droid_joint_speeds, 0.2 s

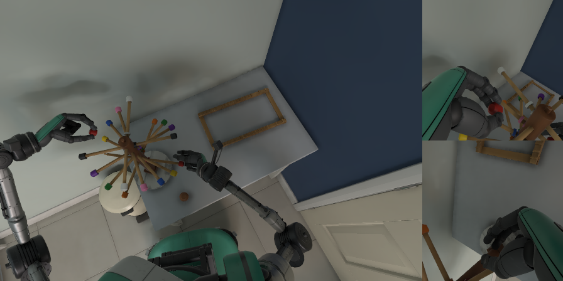R joints 20 41 -22 130 44 -68 144, 489 -77 190, 44 88 -20, 39 -38 -84, 14, tips 15 32 125, 24 61 126, 6 61 125, -10 40 66, -21 39 59. L joints 58 39 -14 95 90 -79 31, 551 153 389, -16 -77 -62, -95 28 -10, 11, tips 15 -35 124, 24 -60 124, 6 -62 124, -10 -43 56, -22 -42 51. Torso joints 239. Base. Camera 207 -155 1079, 33 -6 -94, -20 -98 -1

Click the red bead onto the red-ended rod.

[0.06, -0.07, -0.05, -0.03, -0.02, -0.07, 0.04, 0.85, 0.000, 0.000, 0.000, 0.000, 0.000, 0.000, 0.000, 0.000, 0.000, 0.000, 0.000, 0.000, 0.000, 0.000, 0.000, -0.33, 0.01, 0.14, -0.53, 0.36, -0.15, 0.08, 1.00, 0.000, 0.000, 0.000, 0.000, 0.000, 0.000, 0.000, 0.000, 0.000, 0.000, 0.000, 0.000, 0.000, 0.000, 0.000, 0.000, 0.000, 0.000, 0.00]
